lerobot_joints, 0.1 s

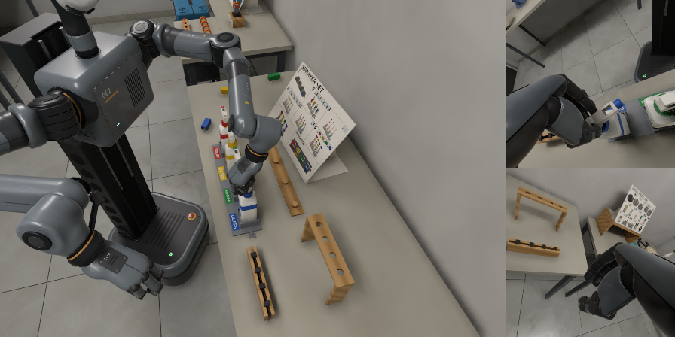R joints 100 129 -99 127 92 -52 20, 470 -469 1084, 0 0 -100, 100 0 0, 28, tips 16 24 123, 26 69 124, 6 69 124, -13 40 66. L joints 90 25 -77 73 115 -77 -67, 553 -84 965, 16 18 -97, 61 75 24, 13, tips 16 -30 123, 25 -60 125, 6 -59 124, -14 -43 56. Torso joints 645. Base. Camera 763 -617 1720, -21 61 -76, 94 33 0
{"right_j1.pos": 99.6, "right_j2.pos": 128.9, "right_j3.pos": -99.5, "right_j4.pos": 126.8, "right_j5.pos": 91.6, "right_j6.pos": -51.7, "right_j7.pos": 19.7, "right_grip.pos": 29, "right_thumb_x.pos": 16.3, "right_thumb_y.pos": 24.4, "right_thumb_z.pos": 123.3, "right_index_x.pos": 25.5, "right_index_y.pos": 69.0, "right_index_z.pos": 124.3, "right_middle_x.pos": 5.6, "right_middle_y.pos": 69.2, "right_middle_z.pos": 124.1, "right_ring_x.pos": -13.1, "right_ring_y.pos": 40.2, "right_ring_z.pos": 66.4, "left_j1.pos": 90.2, "left_j2.pos": 24.5, "left_j3.pos": -77.0, "left_j4.pos": 72.9, "left_j5.pos": 114.5, "left_j6.pos": -76.5, "left_j7.pos": -66.9, "left_grip.pos": 14, "left_thumb_x.pos": 16.4, "left_thumb_y.pos": -29.6, "left_thumb_z.pos": 123.4, "left_index_x.pos": 24.6, "left_index_y.pos": -59.5, "left_index_z.pos": 125.2, "left_middle_x.pos": 5.6, "left_middle_y.pos": -59.0, "left_middle_z.pos": 124.5, "left_ring_x.pos": -13.6, "left_ring_y.pos": -43.3, "left_ring_z.pos": 55.9, "t1.pos": 644.9, "forward.pos": 0.0, "left.pos": 0.0, "turn_left.pos": 0.0}

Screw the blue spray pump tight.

{"right_j1.pos": 99.6, "right_j2.pos": 128.9, "right_j3.pos": -99.5, "right_j4.pos": 126.8, "right_j5.pos": 91.6, "right_j6.pos": -51.7, "right_j7.pos": 19.8, "right_grip.pos": 29, "right_thumb_x.pos": 16.5, "right_thumb_y.pos": 24.5, "right_thumb_z.pos": 123.3, "right_index_x.pos": 25.1, "right_index_y.pos": 69.2, "right_index_z.pos": 124.2, "right_middle_x.pos": 5.6, "right_middle_y.pos": 69.1, "right_middle_z.pos": 124.0, "right_ring_x.pos": -13.2, "right_ring_y.pos": 40.2, "right_ring_z.pos": 66.2, "left_j1.pos": 90.4, "left_j2.pos": 24.5, "left_j3.pos": -77.1, "left_j4.pos": 72.9, "left_j5.pos": 114.4, "left_j6.pos": -76.6, "left_j7.pos": -66.6, "left_grip.pos": 0, "left_thumb_x.pos": 18.4, "left_thumb_y.pos": -44.6, "left_thumb_z.pos": 118.4, "left_index_x.pos": 23.6, "left_index_y.pos": -50.5, "left_index_z.pos": 122.2, "left_middle_x.pos": 5.6, "left_middle_y.pos": -52.0, "left_middle_z.pos": 121.5, "left_ring_x.pos": -13.4, "left_ring_y.pos": -43.4, "left_ring_z.pos": 56.0, "t1.pos": 644.9, "forward.pos": 0.0, "left.pos": 0.0, "turn_left.pos": 0.0}
